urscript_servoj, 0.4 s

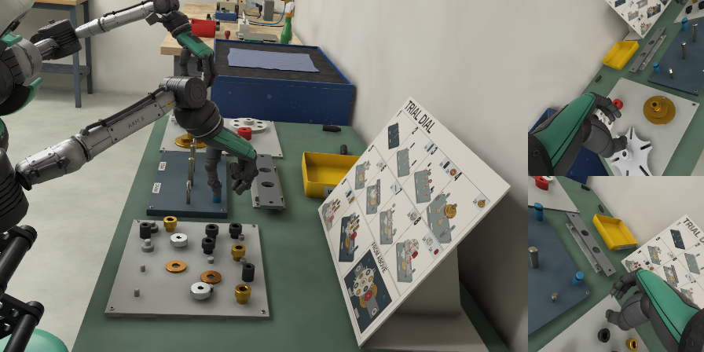R joints 106 51 -75 97 80 -70 20, 621 -158 82, -1 1 -100, 89 45 0, 27, tips 15 26 125, 24 68 125, 6 68 125, -10 40 63, -21 38 58. L joints 128 81 -89 97 102 -75 -9, 543 384 138, 0 0 -100, -89 45 0, 35, tips 15 -21 124, 23 -72 125, 6 -72 125, -10 -40 66, -21 -39 60. Torso joints 135. Base. Camera 576 -1062 505, 11 91 -40, 99 -8 9
servoj([1.8543, 0.8829, -1.3049, 1.6843, 1.4031, -1.2257, 0.3566]) # right
rq_move(184) # right
set_thumb([0.015, 0.026, 0.125]) # right
set_index([0.024, 0.068, 0.125]) # right
set_middle([0.006, 0.068, 0.125]) # right
set_ring([-0.010, 0.040, 0.063]) # right
set_little([-0.021, 0.038, 0.058]) # right
servoj([2.2266, 1.4134, -1.5529, 1.6872, 1.7853, -1.3146, -0.1626]) # left
rq_move(161) # left
set_thumb([0.015, -0.021, 0.124]) # left
set_index([0.023, -0.072, 0.125]) # left
set_middle([0.006, -0.072, 0.125]) # left
set_ring([-0.010, -0.040, 0.066]) # left
set_little([-0.021, -0.039, 0.060]) # left
set_torso([0.135])
set_base([0.000, 0.000, 0.0000])

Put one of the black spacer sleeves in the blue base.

servoj([1.8028, 0.9994, -1.2461, 1.5606, 1.4984, -1.2141, 0.0966]) # right
set_thumb([0.014, 0.025, 0.125]) # right
set_ring([-0.010, 0.040, 0.066]) # right
set_little([-0.021, 0.039, 0.060]) # right
rq_move(160) # left
set_index([0.024, -0.072, 0.125]) # left
set_base([0.000, 0.000, 0.0004])
